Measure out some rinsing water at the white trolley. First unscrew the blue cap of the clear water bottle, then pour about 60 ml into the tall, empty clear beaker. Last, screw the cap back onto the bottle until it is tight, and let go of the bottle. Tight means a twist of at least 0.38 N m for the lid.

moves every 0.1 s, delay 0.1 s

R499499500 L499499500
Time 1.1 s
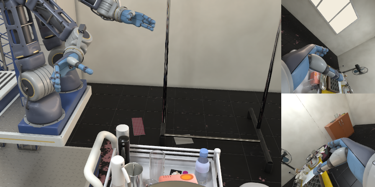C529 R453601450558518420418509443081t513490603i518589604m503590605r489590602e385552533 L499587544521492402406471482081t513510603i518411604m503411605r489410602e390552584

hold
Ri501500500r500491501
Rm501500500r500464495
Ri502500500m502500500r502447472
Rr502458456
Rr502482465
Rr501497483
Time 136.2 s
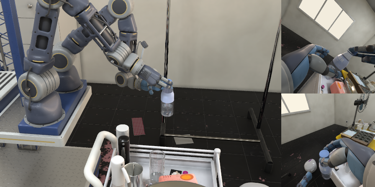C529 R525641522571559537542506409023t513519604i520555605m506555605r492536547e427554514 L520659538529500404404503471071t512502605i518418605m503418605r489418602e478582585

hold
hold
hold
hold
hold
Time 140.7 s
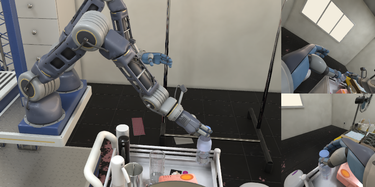C529 R558672483571564529537500407023t514519604i520555605m505555605r492536547e462581488 L521641571529500404404503471071t512502605i518418605m503418605r489418602e460567602

R499534501
R499526500
R499520500t501532487
R499514500
R499510500
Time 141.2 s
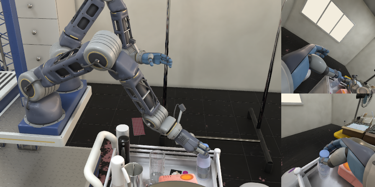C529 R558690483571564529537500407023t514519604i520555605m505555605r492536547e470594482 L521641570529500404404503471071t512502605i518418605m503418605r489418602e460567602

R500507500
R500504500
R499501500
hold
hold
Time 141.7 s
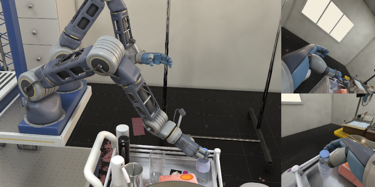C529 R558694483571564529537500407023t513519604i520555605m505555605r492536547e472598482 L521641570529500404404503471071t512502605i518418605m503418605r489418602e460567602

hold
hold
hold
hold
hold
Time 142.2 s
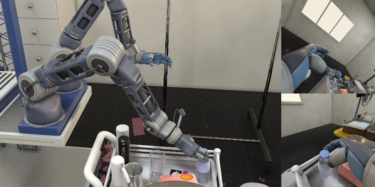C529 R558694483571564529537500407023t513519604i520555605m505555605r492536547e472598482 L521641570529500404404503471071t512502605i518418605m503418605r489418602e460567602

hold
hold
hold
hold
hold
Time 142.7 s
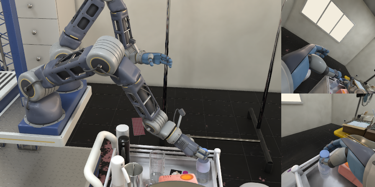C529 R558694483571564529537500407023t513519604i520555605m505555605r492536547e472598482 L521641570529500404404503471071t512502605i518418605m503418605r489418602e460567602

hold
hold
hold
hold
hold
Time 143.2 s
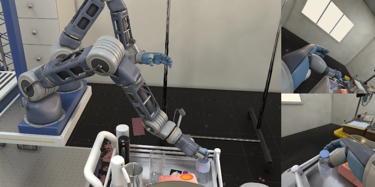C529 R558694483571564529537500407023t513519604i520555605m505555605r492536547e472598482 L521641570529500404404503471071t512502605i518418605m503418605r489418602e460567602

hold
hold
R500500501
R501500501t503525491i498488496m499488495
Rt501509498i500496499m500496499
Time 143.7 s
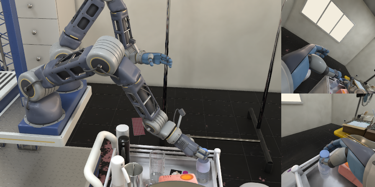C529 R558694483571564529537500407023t513519604i520555605m505555605r492536547e472598482 L521641570529500404404503471071t512502605i518418605m503418605r489418602e460567602

Rt500499500i500501500m500501500
Rt500497500i500503500m501503500
Rt500496500i500505500m500505500
Rt500486500i500517500m500517500r500499504
Rr500498505
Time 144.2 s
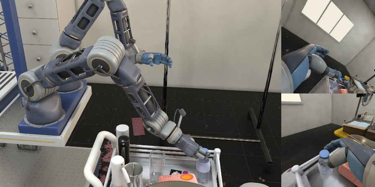C529 R558694483571564529537500407030t513516604i521559605m505559605r492536547e472598482 L521641570529500404404503471071t512502605i518418605m503418605r489418602e460567602

Rt500492500i499510500r500498505
Rr500499504
Rt500501500r500500503
hold
R498494499
